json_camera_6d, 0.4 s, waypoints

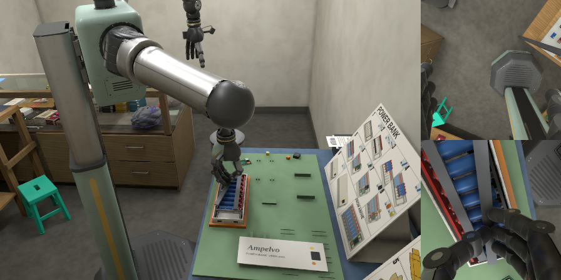R 60 128 1112, 7 86 50, -92 -14 36, 0, tips 0 -8 144, 23 6 146, 0 6 146, -23 6 146. L -59 -362 1498, 7 86 50, 34 45 -83, 126, tips 0 76 145, 23 -74 147, 0 -74 147, -23 -74 147. Base. Camera 735, -7 -86 -50
{"right": {"position": [0.060, 0.128, 1.112], "rotation": [-0.385, 0.484, -0.786, -0.921, -0.140, 0.365], "gripper": 0.000, "thumb": [0.000, -0.008, 0.144], "index": [0.023, 0.006, 0.146], "middle": [0.000, 0.006, 0.146], "ring": [-0.023, 0.006, 0.146]}, "left": {"position": [-0.059, -0.362, 1.498], "rotation": [0.939, -0.224, 0.260, 0.337, 0.451, -0.826], "gripper": 0.126, "thumb": [0.000, 0.076, 0.145], "index": [0.023, -0.074, 0.147], "middle": [0.000, -0.074, 0.147], "ring": [-0.023, -0.074, 0.147]}, "base": [0.000, 0.000, 0.000]}

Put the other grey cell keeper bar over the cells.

{"right": {"position": [0.051, 0.131, 1.113], "rotation": [-0.166, 0.503, -0.848, -0.984, -0.026, 0.177], "gripper": 0.000, "thumb": [0.000, 0.009, 0.135], "index": [0.023, -0.003, 0.142], "middle": [0.000, -0.003, 0.142], "ring": [-0.023, -0.003, 0.142]}, "left": {"position": [-0.060, -0.362, 1.498], "rotation": [0.939, -0.226, 0.259, 0.336, 0.452, -0.827], "gripper": 0.126, "thumb": [0.000, 0.076, 0.145], "index": [0.023, -0.074, 0.147], "middle": [0.000, -0.074, 0.147], "ring": [-0.023, -0.074, 0.147]}, "base": [0.000, 0.000, 0.001]}
